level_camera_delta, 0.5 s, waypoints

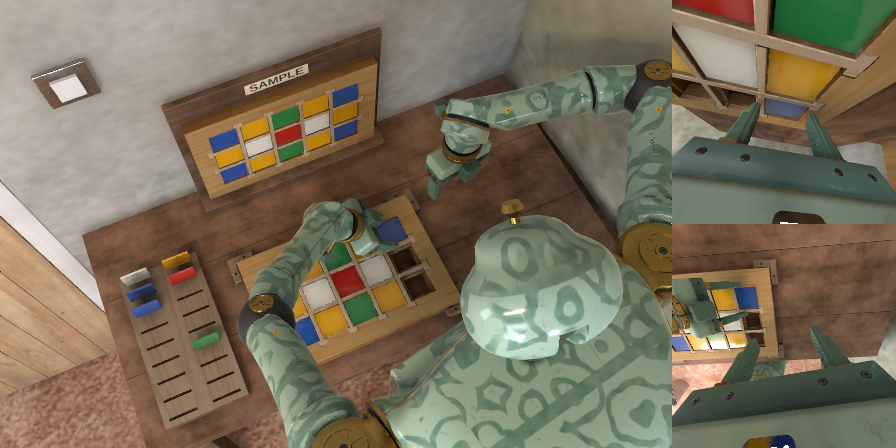R 195 1159 624, -1 100 0, 84 1 54, 72. L 76 1340 603, 57 78 25, -40 0 92, 64. Base. Camera 1384, -2 91 42, 100 2 0

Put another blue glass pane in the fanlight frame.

R500500500 L437443474508520521508 B500500500
